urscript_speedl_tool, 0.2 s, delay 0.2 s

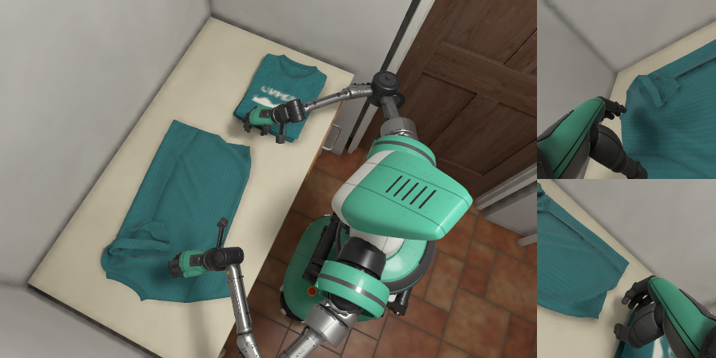R -25 1259 663, -14 99 3, -95 -14 28, 34, tips 15 22 124, 21 72 125, 4 72 125, -12 71 122, -27 74 109. L -219 1243 189, -14 99 -2, 99 14 2, 96, tips 15 10 123, 21 -103 125, 4 -106 126, -12 -106 122, -28 -103 103. Base. Camera 2187, 2 93 35, 100 -2 0

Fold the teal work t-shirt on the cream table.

speedl(in_tool([0.020, 0.036, 0.048, 0.11, -0.03, 0.07]), a=5) # right
rq_move(150) # right
set_thumb([0.000, 0.000, 0.000]) # right
set_index([0.000, 0.000, 0.000]) # right
set_middle([0.000, 0.000, 0.000]) # right
set_ring([0.000, 0.000, 0.000]) # right
set_little([0.000, 0.000, 0.000]) # right
speedl(in_tool([-0.033, 0.082, 0.046, -0.16, 0.02, 0.22]), a=5) # left
rq_move(84) # left
set_thumb([0.001, -0.024, -0.002]) # left
set_index([-0.001, 0.032, 0.000]) # left
set_middle([0.000, 0.039, -0.005]) # left
set_ring([0.000, 0.038, 0.000]) # left
set_little([-0.001, 0.010, 0.003]) # left
set_base([0.000, 0.000, 0.00])
